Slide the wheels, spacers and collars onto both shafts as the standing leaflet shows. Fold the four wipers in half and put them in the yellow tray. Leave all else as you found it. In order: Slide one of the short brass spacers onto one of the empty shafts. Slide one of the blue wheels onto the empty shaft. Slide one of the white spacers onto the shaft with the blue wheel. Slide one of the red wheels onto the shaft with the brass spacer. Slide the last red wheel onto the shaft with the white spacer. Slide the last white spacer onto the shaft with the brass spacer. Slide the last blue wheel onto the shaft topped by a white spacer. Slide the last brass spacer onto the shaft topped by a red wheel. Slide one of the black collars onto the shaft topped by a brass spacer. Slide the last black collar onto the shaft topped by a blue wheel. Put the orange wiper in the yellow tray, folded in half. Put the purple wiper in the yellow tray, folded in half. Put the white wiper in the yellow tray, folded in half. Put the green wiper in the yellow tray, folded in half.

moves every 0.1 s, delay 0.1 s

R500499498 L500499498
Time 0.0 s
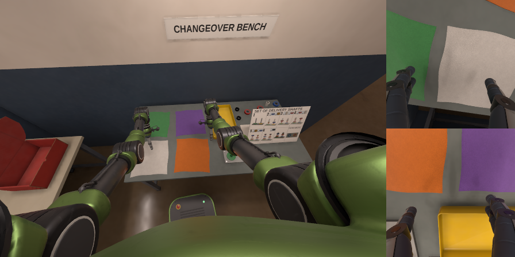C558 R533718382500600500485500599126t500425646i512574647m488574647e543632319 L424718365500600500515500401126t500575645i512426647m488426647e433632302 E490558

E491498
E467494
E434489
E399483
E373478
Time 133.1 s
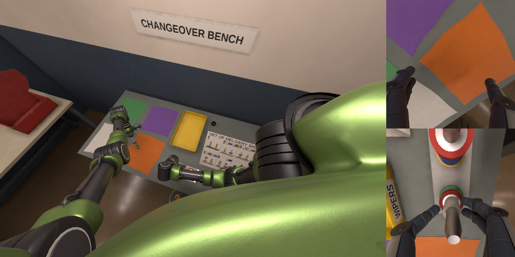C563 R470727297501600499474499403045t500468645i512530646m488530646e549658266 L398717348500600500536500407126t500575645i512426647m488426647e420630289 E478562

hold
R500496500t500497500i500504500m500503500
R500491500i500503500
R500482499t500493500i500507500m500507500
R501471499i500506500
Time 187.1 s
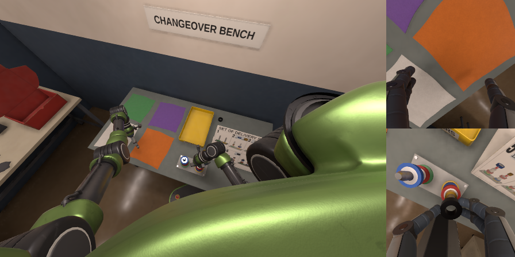C563 R512709297501600501596498526032t500475645i512522646m488525646e569645225 L398717348500600500536500407126t500575645i512426647m488426647e420630289 E478562

R500500499
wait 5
R501500499
hold
hold
hold
R500499501
R500499503501501499500
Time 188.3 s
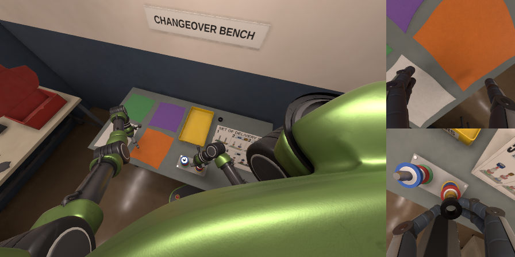C563 R512709297501600501596498526032t500475645i512522646m488525646e569645225 L398717348500600500536500407126t500575645i512426647m488426647e420630289 E478562

hold
R500500502
R500502500500500500500
R500503499t500510498
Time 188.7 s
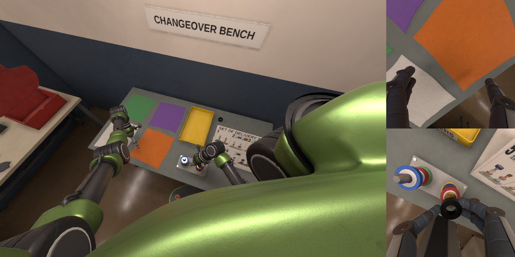C563 R512709298502600501597497525032t500475645i512522646m488525646e568646226 L398717348500600500536500407126t500575645i512426647m488426647e420630289 E478562

R500505499
R500507499
R501509499
R501509499
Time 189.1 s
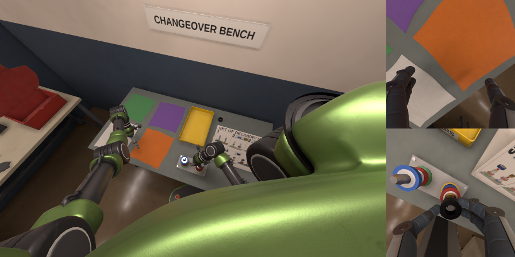C563 R512711298502600501597497526032t500474645i512522645m488524646e568646226 L398717348500600500536500407126t500575645i512426647m488426647e420630289 E478562

R501509499
R500509499
R500509499
R500509499
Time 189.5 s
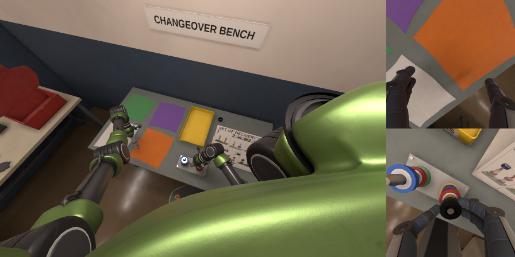C563 R512715298502600501597498526032t500474645i512522645m488524646e568646226 L398717348500600500536500407126t500575645i512426647m488426647e420630289 E478562

R501507499
R501506499
R500504499
R500503499
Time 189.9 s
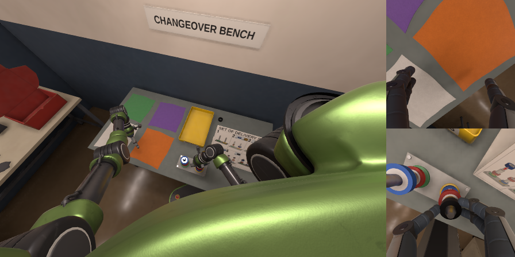C563 R512717298502600501597498526032t500474645i512522645m488524646e568646227 L398717348500600500536500407126t500575645i512426647m488426647e420630289 E478562

hold
hold
hold
R501502499
R501503499
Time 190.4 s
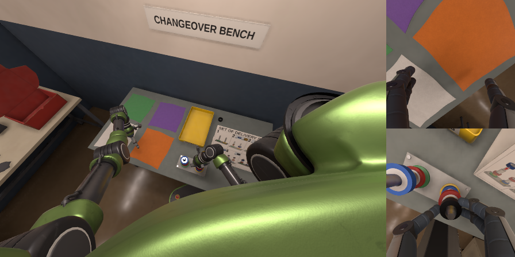C562 R512718298502600501597498526032t500474645i512522645m488524646e568646227 L398717348500600500536500407126t500575645i512426647m488426647e420630289 E478562

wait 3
R501501499
R501500499t500509498i500495499m500492498
Rt500503499i500498499m500497499
Rt500499500i500501500m500501500
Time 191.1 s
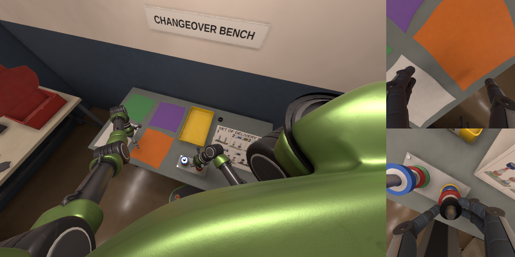C563 R512718298502600501597498526034t500473645i512523646m488525646e568646227 L398717348500600500536500407126t500575645i512426647m488426647e420630289 E478562

Rt500498500i500502500m500502500
R500500498t500497500i500503500m500503500
Rt500496500i500504500m500504500
Rt500490500i500511500m500509500
Rt500492500i500510501
Rt500495500i500509501
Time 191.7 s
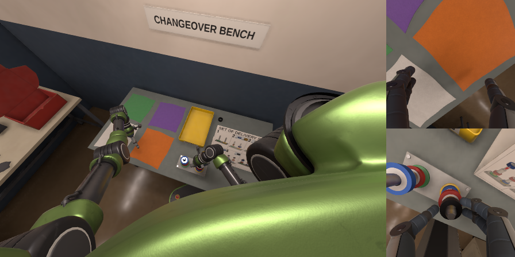C563 R512718298502600501597498526047t500466645i512529646m488531646e568646227 L398717348500600500536500407126t500575645i512426647m488426647e420630289 E478562

hold
R501499500t500499500m500502500
R501495500m500502501
R501489499t500498500i500502500m500502501
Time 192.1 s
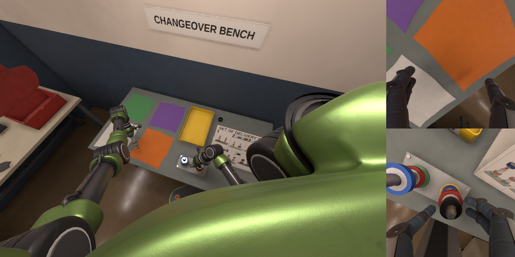C563 R512718298502600501597498526056t500463645i512536647m488536646e568646227 L398717348500600500536500407126t500575645i512426647m488426647e420630289 E478562

R500479499
R500472499i500502500m500501500
R500472499m500501500
R500477499
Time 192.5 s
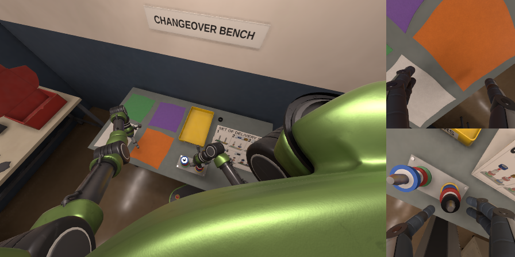C563 R512711298502600501597498526058t500462645i512537647m488537647e568646226 L398717348500600500536500407126t500575645i512426647m488426647e420630289 E478562

R500485499
hold
hold
hold
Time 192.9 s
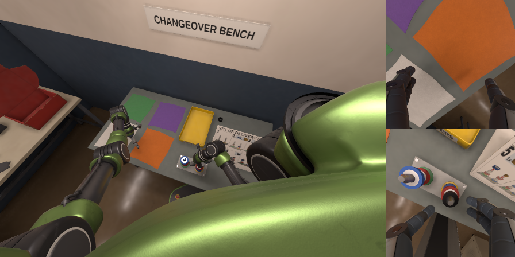C563 R512706298502600501597498526059t500461645i512537647m488538647e568646226 L398717348500600500536500407126t500575645i512426647m488426647e420630289 E478562

hold
B504499500
B514495500
B527491500
B536487500
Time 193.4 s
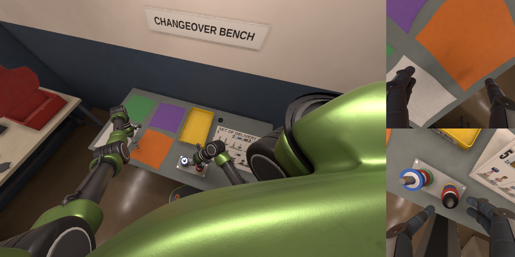C562 R512706300502600502597497526059t500461645i512537647m488538647e568646229 L398716350500600500536500407126t500575645i512426647m488426647e420630293 E478562

B537487500
B530489500
R501500499 B516494500
hold
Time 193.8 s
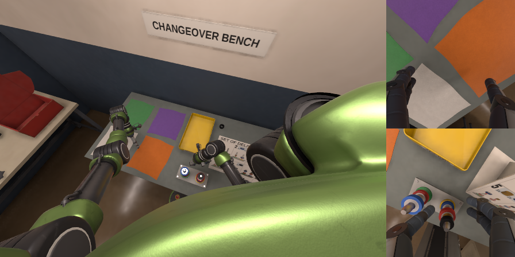C563 R512707296502600500597498526059t500461645i512537647m488538647e569646221 L398718346500600499536499407126t500575645i512426647m488426647e420630284 E478562

hold
hold
hold
hold
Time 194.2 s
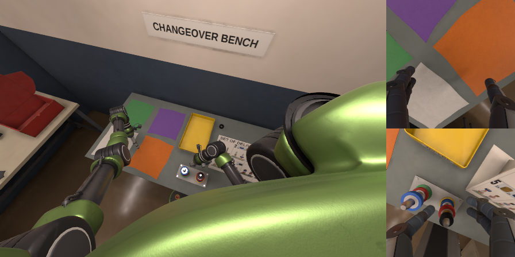C562 R512706299502600502597497526059t500461645i512537647m488538647e568646229 L398716349500600500536500407126t500575645i512426647m488426647e420631292 E478562

hold
hold
hold
hold
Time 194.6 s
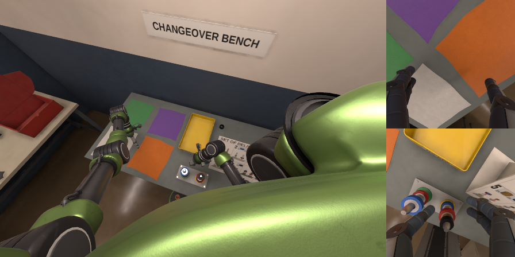C563 R512706297502600501597498526059t500461645i512537647m488538647e569646224 L398717347500600499536499407126t500575645i512426647m488426647e420630288 E478562

hold
hold
hold
L500500501
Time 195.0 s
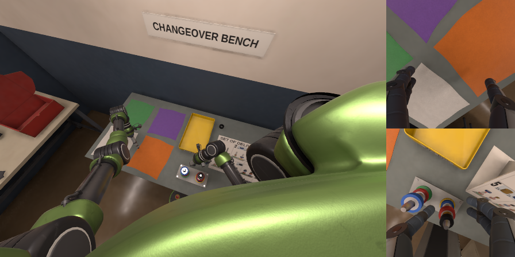C562 R512706298502600501597497526059t500461645i512537647m488538647e568646226 L398717348500600500536500407126t500575645i512426647m488426647e420630290 E478562

hold
hold
hold
R501499497
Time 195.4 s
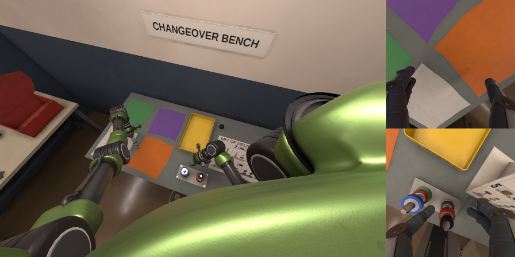C563 R512706298502600501597498526059t500461645i512537647m488538647e569646225 L398717348500600500536500407126t500575645i512426647m488426647e420630289 E478562

R500499501
R498499510
R495499523501499501500
R493499538502499501500
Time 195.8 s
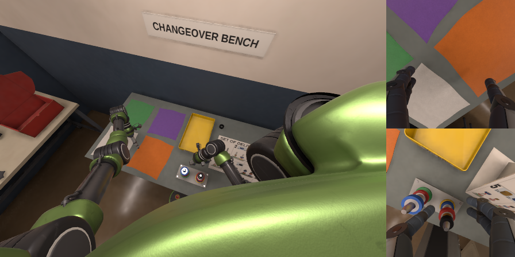C562 R511706301502600502597498526059t500461645i512537647m488538647e566647228 L398717348500600500536500407126t500575645i512426647m488426647e420630289 E478562

R493498550503499502500
R495498557504499502500
R498498558504499502500
R502498558504498502500
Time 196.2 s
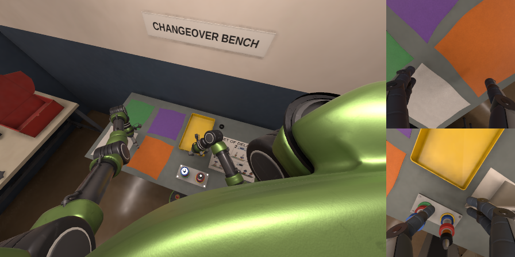C563 R510706319500600505596499527059t500461645i512537647m488538647e557653239 L398717348500600500536500407126t500575645i512426647m488426647e420630289 E478562

R506499558504498502500
R510499558504497502500
R513500558504497501500
R519501556504495499500
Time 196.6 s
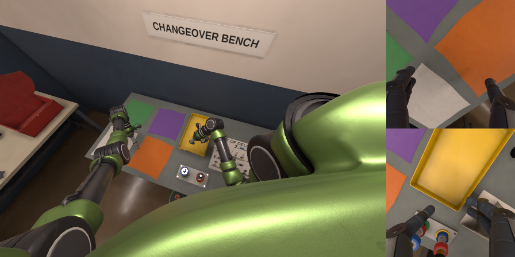C563 R512706339497600509595500530059t500461645i512537647m488538647e549657255 L398717348500600500536500407126t500575645i512426647m488426647e420630289 E478562

R524503553504494498500
R531504549504493498500
R535506546503493498500
R540508543503493498500
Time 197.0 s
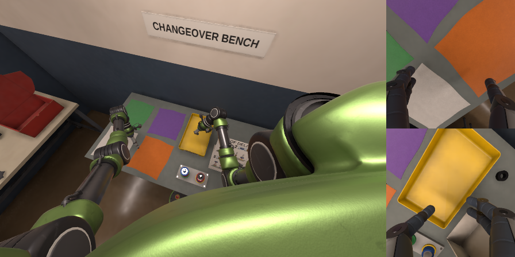C563 R522707356498599513593497537059t500461645i512537647m488538647e547658269 L398717348500600500536500407126t500575645i512426647m488426647e420630288 E478562

R542509541503493498500
R544511538503493498500
R545512535503493497500
R546515533501491497500
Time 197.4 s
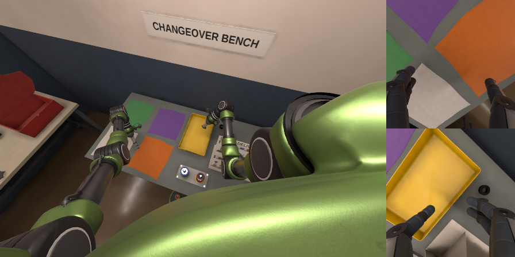C563 R537711370498599516589494544059t500461645i512537647m488538647e548656282 L398717348500600500536500407126t500575645i512426647m488426647e420631288 E478562

R547518530498489497500
R547522526495488497500
R546525522494488497500
R541525516494489497500
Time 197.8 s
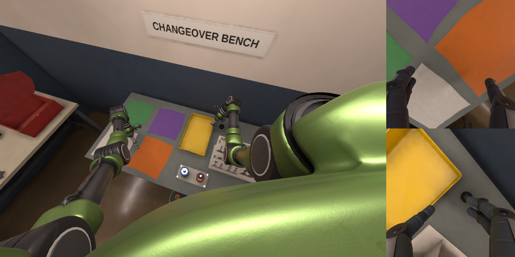C563 R553719379499599512583494556059t500461645i512537647m488538647e553652298 L398717348500600500536500407126t500575645i512426647m488426647e420631288 E478562

R535522511495490498500
R526518506496492498500
R519512503497495498500
R510506501498497499500
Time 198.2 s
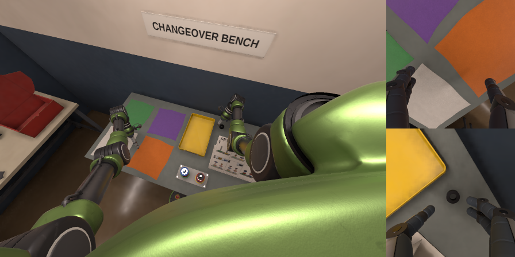C563 R563726382500600506576496565059t500461645i512537647m488538647e557647308 L398717347500600500536500407126t500575645i512426647m488426647e420631288 E478562

hold
hold
hold
hold
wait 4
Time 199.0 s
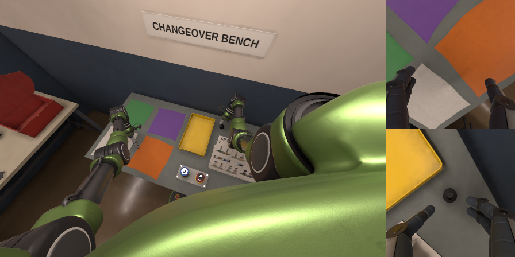C563 R564726382500600505576496565059t500461645i512537647m488538647e558646310 L398717347500600500536500407126t500575645i512426647m488426647e420631288 E478562

R499500499 L500500498
R499505499e499506501 L500505498e499503503
R499512499e499513501 L500512498e499511503
R500518498e500519501 L500518498e499517503
R500516499e500517501 L500516499e499515503
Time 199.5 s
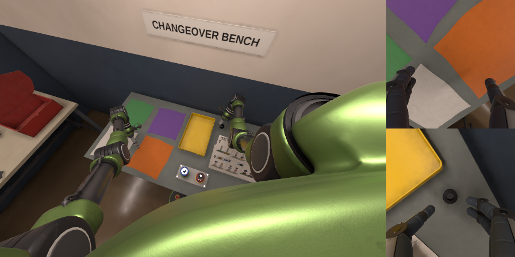C563 R564726383500600505576496565059t500461645i512537647m488538647e558646310 L398717347500600500536500407126t500575645i512426647m488426647e420631288 E478562

R500510499 L500510499
hold
hold
L500499497
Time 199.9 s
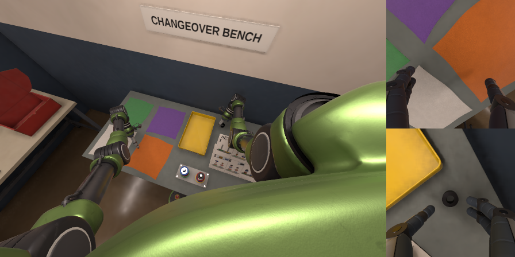C563 R564726382500600505576496565059t500461645i512537647m488538647e558646310 L398717347500600500536500407126t500575645i512426647m488426647e420630288 E478562

hold
hold
hold
R499501500
R499504501499500500500
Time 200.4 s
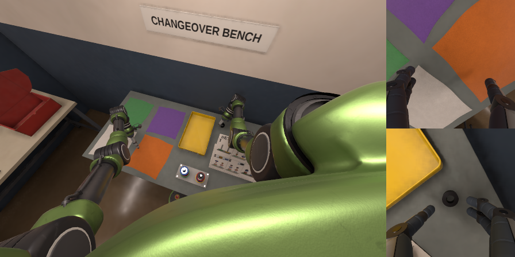C563 R564727383500600505576496565059t500461645i512537647m488538647e558646310 L398717347500600500536500407126t500575645i512426647m488426647e420631288 E478562

R499509503498501500500
R499512504497501500500
R499514503497501500500
R499515501497501500500
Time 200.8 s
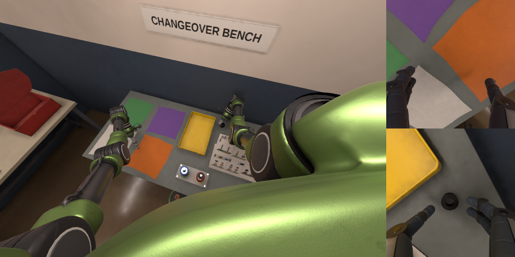C563 R564731384500600502576498565059t500461645i512537647m488538647e559642316 L398717347500600500536500407126t500575645i512426647m488426647e420631288 E478562

R499515498
R499514495
R499512494
R500509495
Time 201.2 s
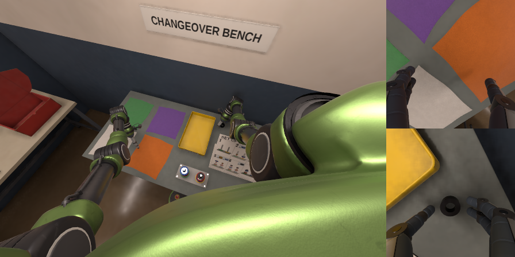C563 R564736383500600500577500564059t500461645i512537647m488538647e560639319 L398717347500600500536500407126t500575645i512426647m488426647e420631288 E478562

R500505497
hold
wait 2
Rt500508500i500492500m500492500
Rt500512500i500488500m500488500
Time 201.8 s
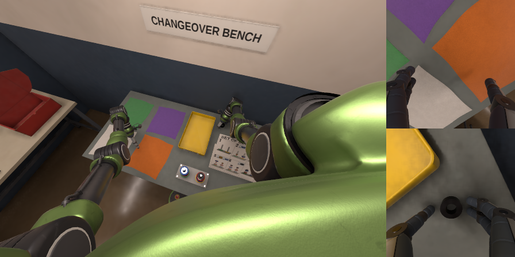C563 R564737383501600500577499564059t500461645i512537647m488538647e560639320 L398717347500600500536500407126t500575645i512426647m488426647e420631288 E478562

Rt500512500i500488500
Rt500512500i500488500m500488500
Rt500505500i500497500m500495500
Rt500505499i500496499m500496499
